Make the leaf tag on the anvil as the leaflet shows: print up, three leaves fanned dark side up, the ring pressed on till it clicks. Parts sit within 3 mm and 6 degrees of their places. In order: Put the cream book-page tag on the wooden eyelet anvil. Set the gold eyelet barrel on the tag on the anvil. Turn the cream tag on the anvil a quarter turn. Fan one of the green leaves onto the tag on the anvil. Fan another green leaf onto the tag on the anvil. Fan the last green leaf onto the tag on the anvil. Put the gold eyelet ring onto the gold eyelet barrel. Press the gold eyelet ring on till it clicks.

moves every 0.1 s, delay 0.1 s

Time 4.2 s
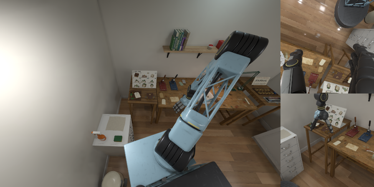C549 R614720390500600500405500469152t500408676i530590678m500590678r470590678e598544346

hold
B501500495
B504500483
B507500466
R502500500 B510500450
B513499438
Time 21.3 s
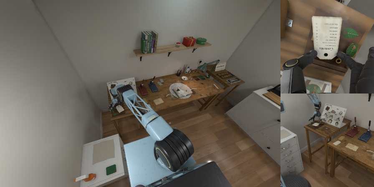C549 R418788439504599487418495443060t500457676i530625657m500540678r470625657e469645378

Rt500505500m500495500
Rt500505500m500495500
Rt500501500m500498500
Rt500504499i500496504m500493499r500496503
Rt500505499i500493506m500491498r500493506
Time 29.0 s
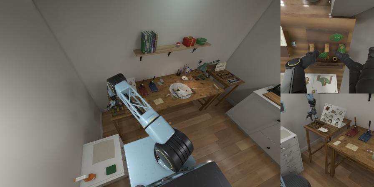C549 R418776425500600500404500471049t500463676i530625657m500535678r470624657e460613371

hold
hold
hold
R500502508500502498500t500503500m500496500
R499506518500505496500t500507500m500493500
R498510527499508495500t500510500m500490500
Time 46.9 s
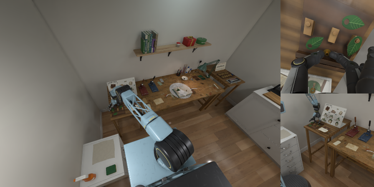C549 R413793442498600499415497447008t500481674i530622659m500513674r470619662e467645376

Rt500494502m500510504r500505496
Rt500494502i500501499m500505502r500505496
Rm500502501
R501500500t500501501m500497500r500501499
Rt500503501m500495500
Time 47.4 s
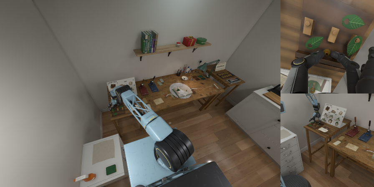C549 R412792442498600499415498447020t500478675i530624657m500522678r470625657e467645376

R501500501m500495500
Rt500504500m500495500
Rt500505500m500495500
Rt500505500m500495500
Rt500501500m500498499
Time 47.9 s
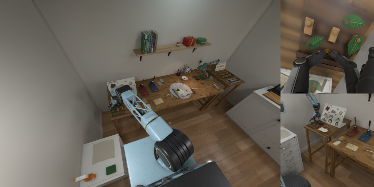C549 R413792442498600499415498447010t500482676i530624657m500515679r470625657e467645376

Rt500501499i500497503m500496498r500497502
Ri500495504r500495504
Rt500503499i500494505m500494498r500493506
Ri500493506m500495499r500494505
Ri500495504r500494505
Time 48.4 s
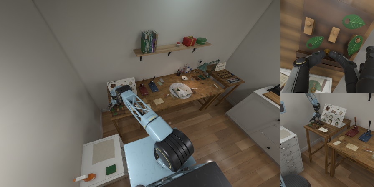C549 R413792442498600499415498447009t500482676i530618662m500514678r470618662e467645376

R501499500i500495504
R501495500
R500491500
R500488500
R500487500
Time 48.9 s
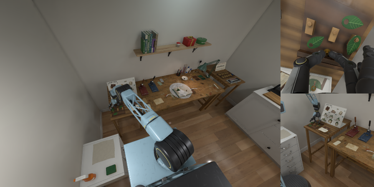C549 R413789442498600499415497447009t500482676i530614666m500514679r470614665e467641376

R501486500
R500486501
hold
hold
hold
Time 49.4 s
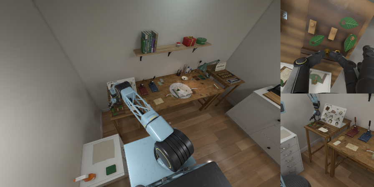C549 R413785442498600499415497447009t500482676i530614666m500514679r470614665e467636377

hold
R508493501500501500500
R517487502500503500500
R533485504500504500500
R547491504500505499500
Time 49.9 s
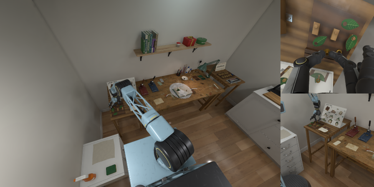C549 R419781443498600499414498449009t500482676i530614666m500514679r470614665e470629379

R555495505500506499500
R557497505500507499500
R557496505500507499500e525477512
R558496505500507499500e525479511
R557496506500507499500e527483512
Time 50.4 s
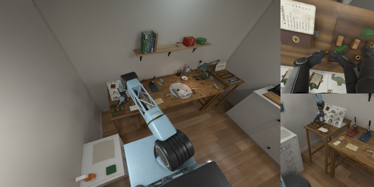C549 R444780445499600500409499458009t500482676i530614666m500514679r470614665e479619384

R557498505499506499500e528486511
R551497505500505499500
R543499504500505499500
R530503502500505499500
R519507502
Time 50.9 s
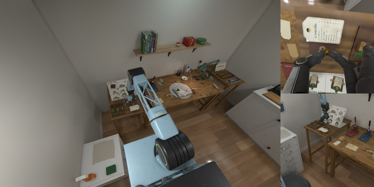C549 R470779448500600500405500469009t500482676i530614666m500514679r470614665e494612390

R509506501500502500500
hold
hold
hold
hold
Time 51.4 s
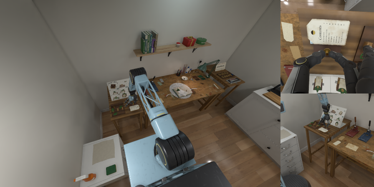C549 R473781448500600500405500470009t500482676i530614666m500514679r470614665e495613391

R499503503
R498506505
R497508505
R498507503
R499505502
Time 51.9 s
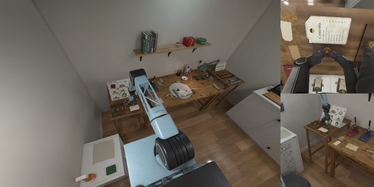C549 R472783450500600500405500470009t500482676i530614666m500514679r470614665e495617391

R500503501
R500504500
R500505499
R500505499
R500504500
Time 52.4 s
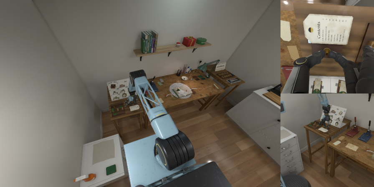C549 R472785450500600500405500470009t500482676i530614666m500514679r470614665e495619392

R500504500
R500504500
hold
hold
R500501500
